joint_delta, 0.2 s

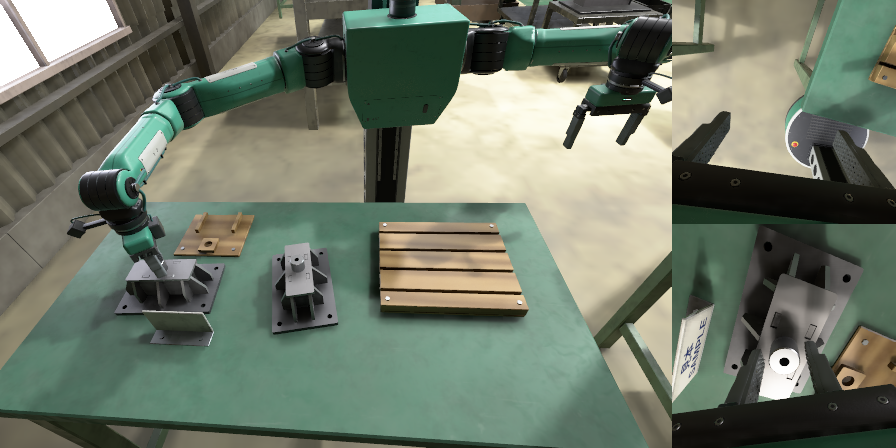R joints 80 66 -77 68 -95 93 -115, 620 -615 915, -1 0 -100, -89 -46 1, 44. L joints 100 75 -82 120 -78 104 -133, 450 384 1049, -1 0 -100, 0 -100 0, 110. Torso joints 581. Base. Camera 1129 -200 1476, -73 -2 -68, 3 100 -6

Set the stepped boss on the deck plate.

R502501501500501504500501 L501501500501501500500500 B500500500
